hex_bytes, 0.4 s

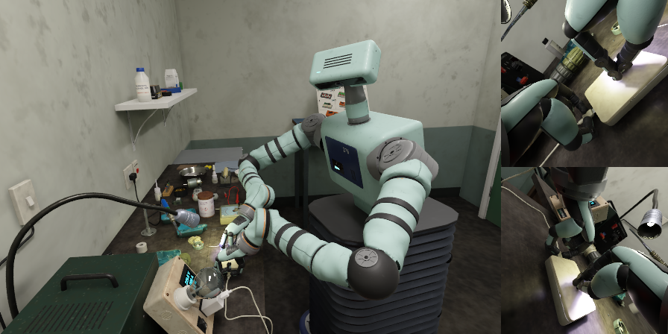R -85 526 764, -25 94 -24, -66 -35 -67, 0, tips 10 41 102, 18 40 105, 2 44 105. L -87 550 690, -6 100 0, 100 6 -2, 2, tips 14 -28 90, 15 -48 92, 5 -38 53. Base. Camera 1303, -2 32 95, 100 5 0

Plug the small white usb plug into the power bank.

806806802800800800FFF80080080080080080080080080082180080B800800800FFF800800800800800800800800800800800800
